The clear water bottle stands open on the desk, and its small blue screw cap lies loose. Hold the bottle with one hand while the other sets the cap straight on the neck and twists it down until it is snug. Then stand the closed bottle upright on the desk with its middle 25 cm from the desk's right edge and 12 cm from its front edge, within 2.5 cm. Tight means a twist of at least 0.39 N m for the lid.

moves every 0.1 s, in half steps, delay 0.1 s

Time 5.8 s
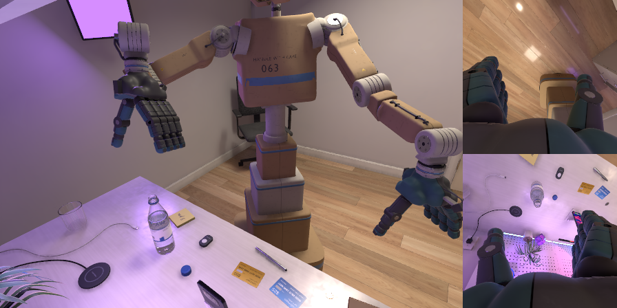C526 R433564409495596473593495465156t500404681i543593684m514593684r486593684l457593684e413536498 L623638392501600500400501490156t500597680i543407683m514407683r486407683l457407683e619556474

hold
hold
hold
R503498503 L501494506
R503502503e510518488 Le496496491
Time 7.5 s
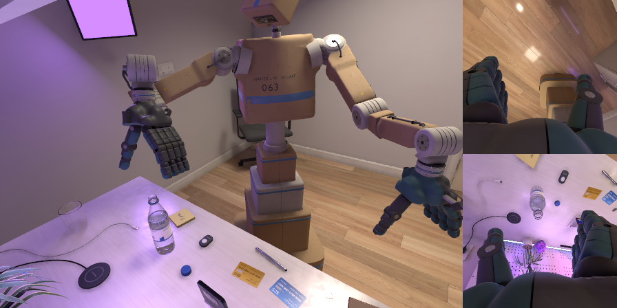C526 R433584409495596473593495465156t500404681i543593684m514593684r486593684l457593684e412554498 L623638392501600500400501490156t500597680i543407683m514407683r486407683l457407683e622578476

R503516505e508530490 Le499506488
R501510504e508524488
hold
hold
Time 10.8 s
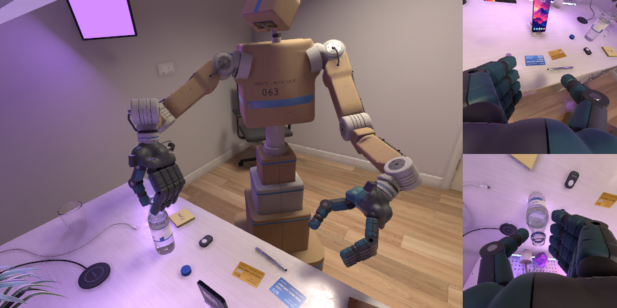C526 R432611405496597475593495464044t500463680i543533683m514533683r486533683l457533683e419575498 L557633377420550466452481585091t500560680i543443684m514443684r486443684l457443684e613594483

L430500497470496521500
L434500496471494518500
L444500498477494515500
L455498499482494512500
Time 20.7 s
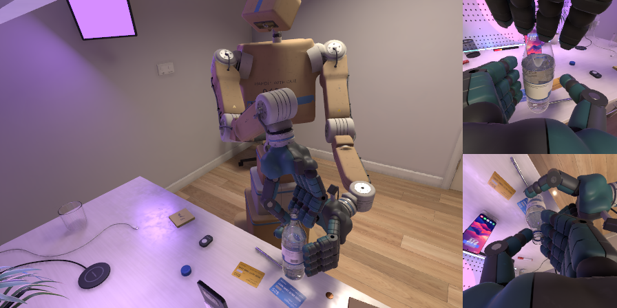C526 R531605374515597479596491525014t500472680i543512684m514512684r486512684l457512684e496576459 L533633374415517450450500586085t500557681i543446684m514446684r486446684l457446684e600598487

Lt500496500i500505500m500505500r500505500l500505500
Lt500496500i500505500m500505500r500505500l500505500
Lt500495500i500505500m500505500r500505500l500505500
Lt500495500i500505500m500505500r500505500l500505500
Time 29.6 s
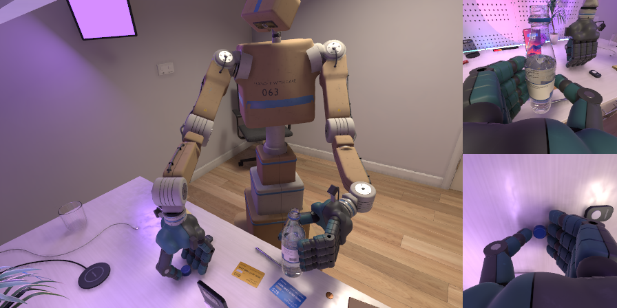C526 R453655380498600499570502571033t500469680i543528683m514528683r486528683l457528683e463578464 L533634374415517451450500587052t500541679i543463683m514463683r486463683l457463683e600597487

L502492508
Rt500502500i500499500m500499500r500499500l500499500
Rt500505500i500496500m500496500r500496500l500496500
hold
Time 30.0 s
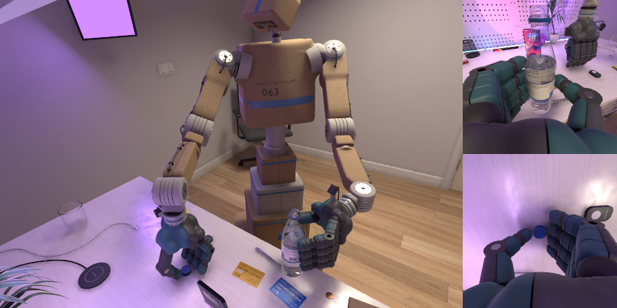C526 R453655380498600499570502571033t500470680i543528683m514528683r486528683l457528683e463578464 L533633374415517451450500587052t500541679i543463683m514463683r486463683l457463683e600598487

Rt500505500i500496500m500496500r500496500l500496500
Rt500505500i500496500m500496500r500496500l500496500
Rt500505500i500496500m500496500r500496500l500496500
Rt500499500i500495500m500501500r500501500l500495500
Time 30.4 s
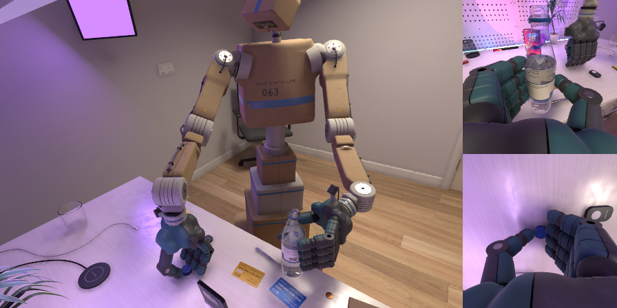C526 R453655380498600499570502571024t500474680i543524683m514524683r486524683l457524683e463578464 L533633374415517451450500587052t500541679i543463683m514463683r486463683l457463683e600598487

Rt500499500i500495500m500501500l500495500
Ri500495500l500495500
hold
Ri500495500l500495500
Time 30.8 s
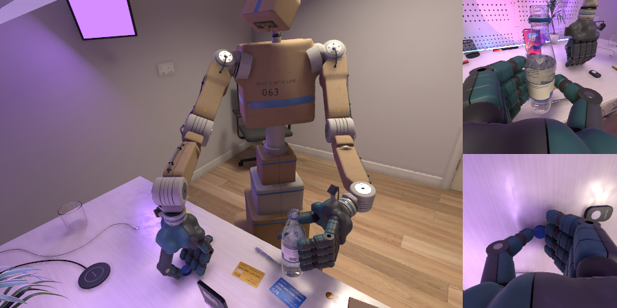C526 R453655380498600499570502571024t500473681i543522684m514522684r486522684l457522684e463578464 L533633374415517451450500587052t500541679i543463683m514463683r486463683l457463683e600598487

hold
Ri500495500l500495500
hold
Rt500504499i500499500m500499500r500499500l500499500
Rt500505498i500498499m500498499r500498499l500498499
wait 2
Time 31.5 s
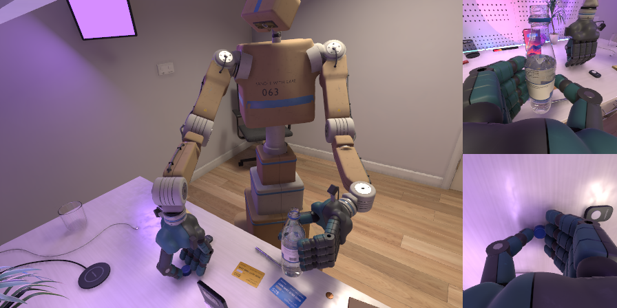C526 R453655380498600499570502571023t500473681i543522684m514522684r486522684l457522684e463578464 L533633374415517451450500587052t500541679i543463683m514463683r486463683l457463683e600598487

hold
hold
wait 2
R503488505
R507478505
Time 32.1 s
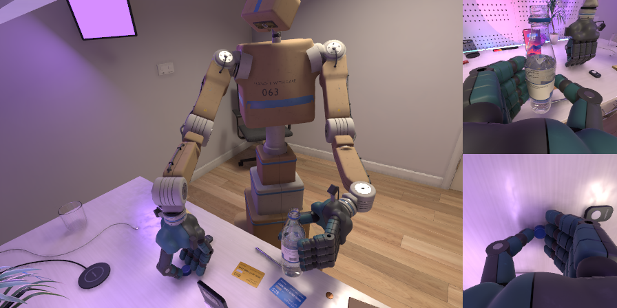C526 R453655380498600499570502571022t500474680i543522683m514522683r486522683l457522683e463578464 L533633374415517451450500587052t500541679i543463683m514463683r486463683l457463683e600598487

R516466501498496500500
R525456495498492500500
R540444487498488498500
R554434482500486498500
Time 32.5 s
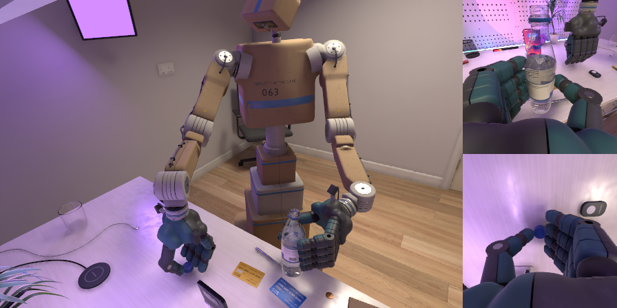C526 R456649379498600498568503573022t500474680i543522683m514522683r486522683l457522683e463578464 L533633374415517451450500587052t500541679i543463683m514463683r486463683l457463683e600598487

R565430480500482498500
R573426478498478498500
R575424480498478500500 Lt500478495l500512497
R576422482498478500500
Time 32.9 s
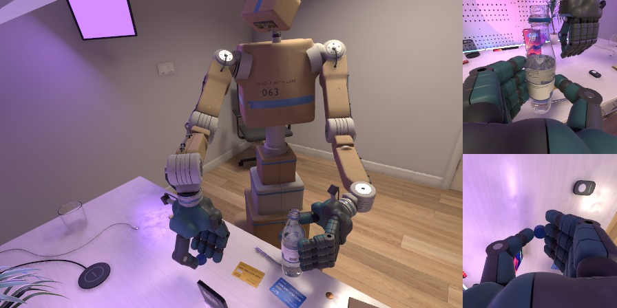C526 R469635373500600496557503582022t500474680i543522683m514522683r486522683l457522683e469574460 L533634374415517451450500587052t500541679i543463683m514463683r486463683l457463683e600598487

R577422486498476498500
R574422490496476501500
R574420492496476501500
R574418494496478501500
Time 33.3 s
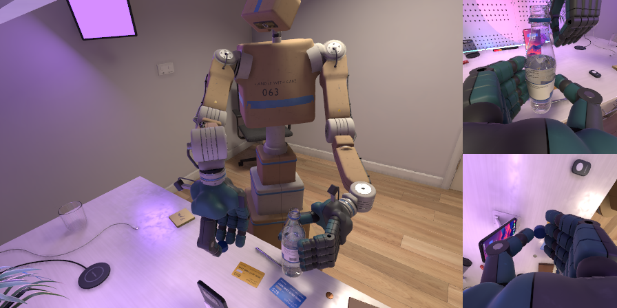C526 R486618369500600494542505591022t500474680i543522683m514522683r486522683l457522683e477568455 L533634374415517451450500587052t500541679i543463683m514463683r486463683l457463683e600598487

R573418499498478500500
R572422503498476502500
R573432509498476502500
R577442514500476502500
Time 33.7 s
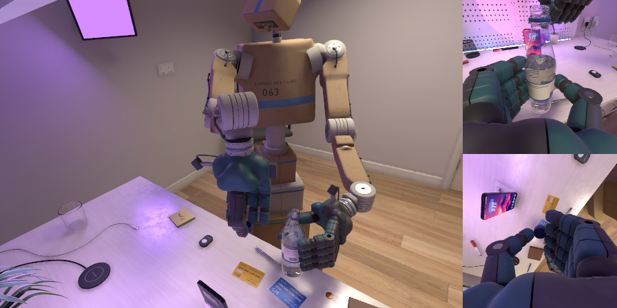C526 R501601367500600492525508597022t500474680i543522683m514522683r486522683l457522683e486560451 L533633374415517451450500587052t500541679i543463683m514463683r486463683l457463683e600598487

R576458521500476502500
R577472524502476502500
R571488524504478501500
R562496522504482499500
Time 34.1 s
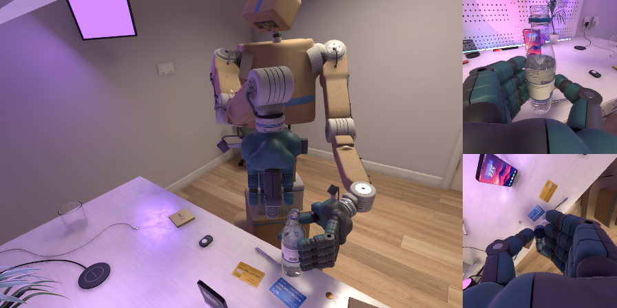C526 R518592371500600492506508600022t500474680i543522683m514522683r486522683l457521683e496557450 L533634374415517451450500587052t500541679i543463683m514463683r486463683l457463683e600598487

R547504521504488499500
R534504515502492500500
R521502510502494500500
R510500508
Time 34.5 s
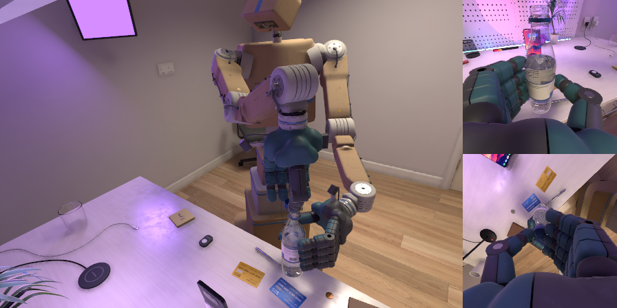C526 R529593374500600495496505600022t500474680i543522683m514522683r486522683l457521683e502556451 L533633374415517451450500587052t500541679i543463683m514463683r486463683l457463683e600598487

R503498505
hold
hold
hold
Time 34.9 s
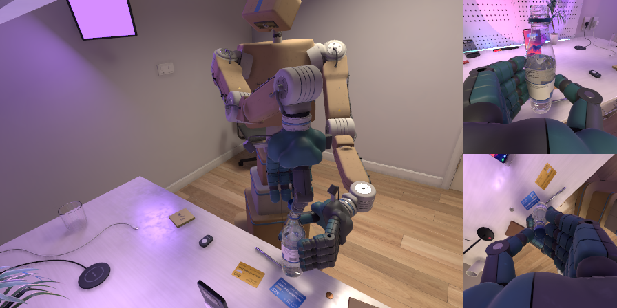C526 R530594374501600496494504600022t500474680i543522683m514522683r486522683l457521683e503556451 L533633374415517451450500587052t500541679i543463683m514463683r486463683l457463683e600598487

R501498504
R501502504
R500502502
R502500502
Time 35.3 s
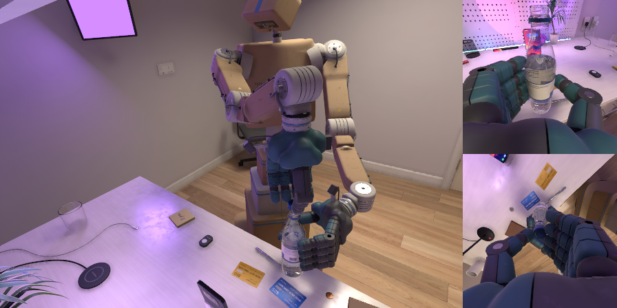C526 R530594374501600496494504600022t500474680i543522683m514522683r486522683l457521683e503556451 L533633374415517451450500587052t500541679i543463683m514463683r486463683l457463683e600598487

R502498502
R501502504
R499506506
R499506506
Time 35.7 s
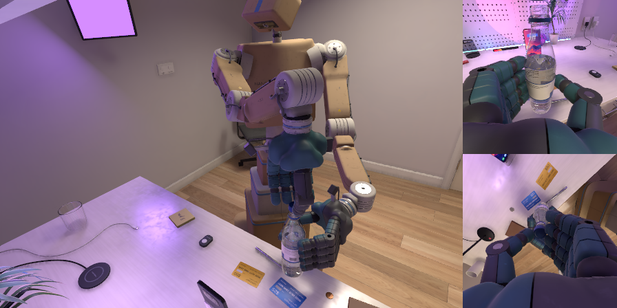C526 R531595373501600496494504600022t500474680i543522683m514522683r486522683l457521683e504555451 L533633374415517451450500587052t500541679i543463683m514463683r486463683l457463683e600598487

R501504506
R501506506
R501506506
R501504506
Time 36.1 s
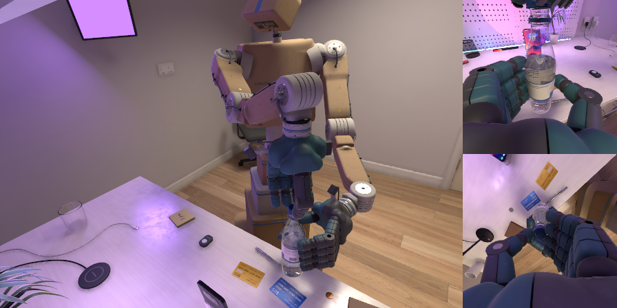C526 R531597373501600496494504600022t500474680i543522683m514522683r486522683l457521683e504557451 L533633374415517451450500587052t500541679i543463683m514463683r486463683l457463683e600598487

R501504506
R499506506
R499494506 L501492506
hold
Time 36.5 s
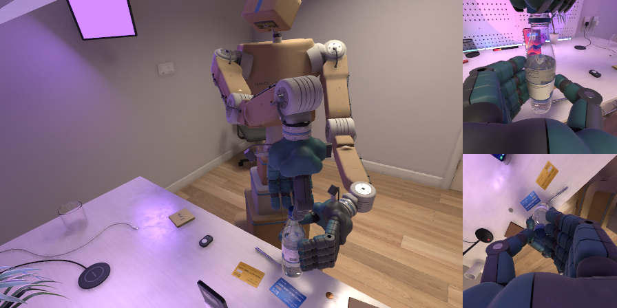C526 R531599373501600496494505600022t500474680i543521683m514522683r486522683l457521683e504558452 L533634374415517451450500587052t500541679i543463683m514463683r486463683l457463683e600598487

hold
L502494508
hold
hold
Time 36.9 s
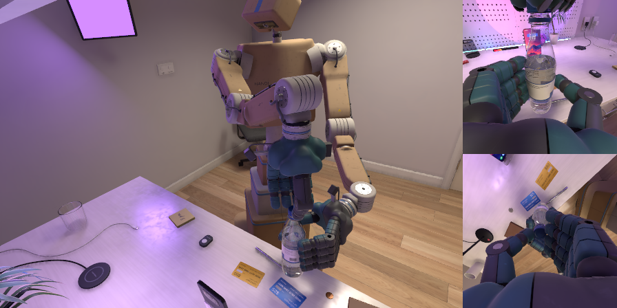C526 R530598373501600496494504600022t500474680i543521683m514521683r486522683l457521683e503557452 L533634374415517451450500587052t500541680i543463683m514463683r486463683l457463683e600597487

R501498504t500502500i500499500l500499500
Rt500501500m500499500r500499500
R501500506502500502500t500499500i500501500m500501500r500501500l500501500
R499504506504500501500t500499500i500502500m500502500r500502500l500502500
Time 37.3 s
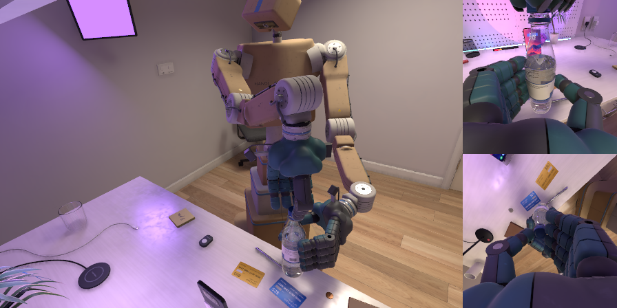C526 R531598373501600496494504600022t500474680i543522683m514522683r486522683l457522683e504557451 L533634374415517451450500587052t500541680i543463683m514463683r486463683l457463683e600597487

R499506506506500501500t500498500i500503500m500503500r500503500l500503500
R499504506t500498500
Rt500498500
R499498506500500500500
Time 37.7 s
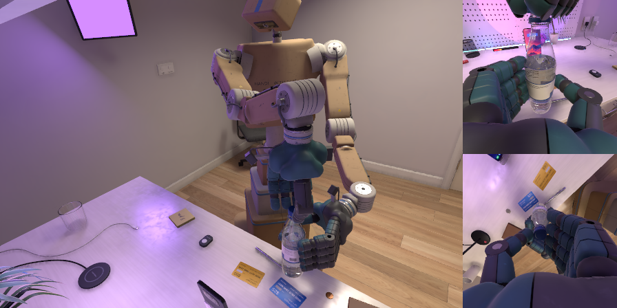C526 R531600373500600500494500600027t500472680i543524683m514524683r486524683l457524683e504554451 L533634374415517451450500587052t500541680i543463683m514463683r486463683l457463683e600598487

Rt500501500i500495500m500495500r500495500l500495500
Rt500501500
R501494506i500495500m500495500r500495500l500495500
Ri500495500m500495500r500502500l500495500
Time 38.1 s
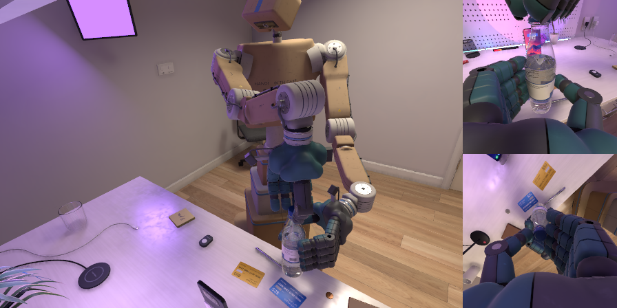C526 R530600373500600500494500600025t500471680i543522684m514522684r486522684l457522684e505554451 L533634374415517451450500587052t500541680i543463683m514463683r486463683l457463683e600598487

Ri500494500m500498500l500494500
Rm500499500
Rt500501500i500494500l500494500
Ri500493499l500493499
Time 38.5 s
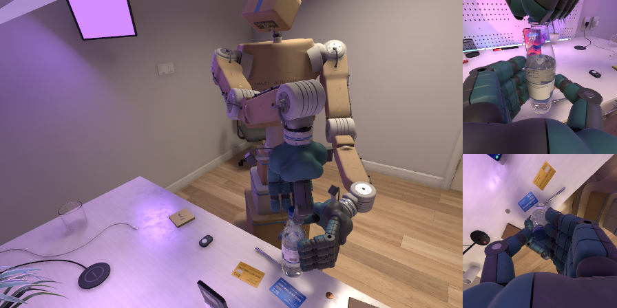C526 R531600373500600500494500600024t500471681i543520684m514520684r486521684l457520684e505554451 L533634374415517451450500587052t500541680i543463683m514463683r486463683l457463683e600597487

Rm500500499
Rr500503499
hold
hold
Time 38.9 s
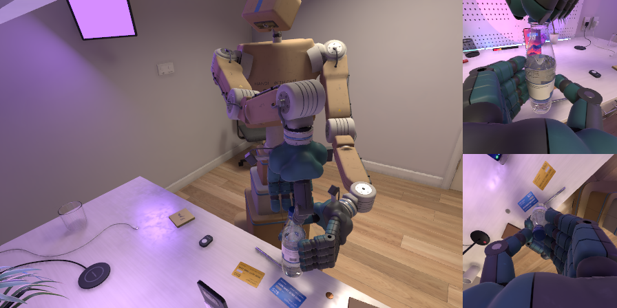C526 R531600373500600500494500600024t500470681i543520684m514520684r486520684l457520684e505554451 L533634374415517451450499587052t500541680i543463683m514463683r486463683l457463683e600597487

Rt500502499i500498499m500498499r500498499l500498499
Rt500511496i500495498m500495498r500495498l500495498
Rt500520493i500491497m500491497r500491497l500491497
Rt500526490i500488496m500488496r500488496l500488496
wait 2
R499494506498508500500t500521492i500490497m500490497r500490497l500490497
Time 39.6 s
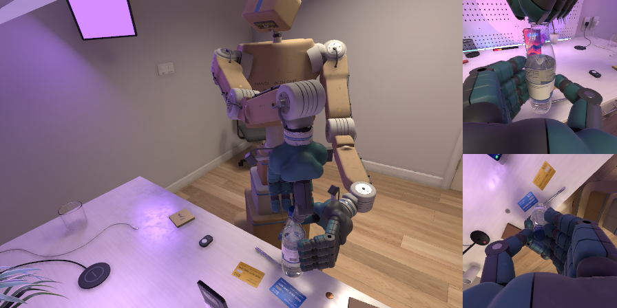C526 R531600373500600500494500600020t500473680i543519684m514519684r486519684l457519684e505554451 L533634374415517451450500587052t500541680i543463683m514463683r486463683l457463683e600597487

R499494506498522500500t500524491i500489496m500489496r500489496l500489496
R499496506500540500500
R501496506500556500500
R501494506498572500500
